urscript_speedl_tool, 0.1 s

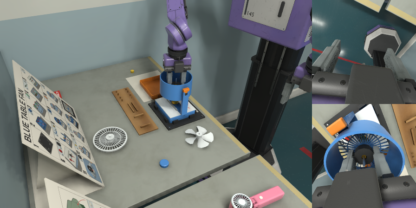R 76 537 817, 0 100 0, -99 0 -12, 39. L 425 461 582, 0 100 0, -64 0 77, 94. Base. Camera 668, 0 61 79, 100 0 0

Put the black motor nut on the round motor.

speedl(in_tool([-0.001, 0.000, 0.000, 0.02, 0.07, 2.01]), a=5) # right
rq_move(178) # right
speedl(in_tool([0.000, 0.000, 0.000, 0.00, 0.00, 0.00]), a=5) # left
rq_move(0) # left
set_base([0.000, 0.000, 0.00])
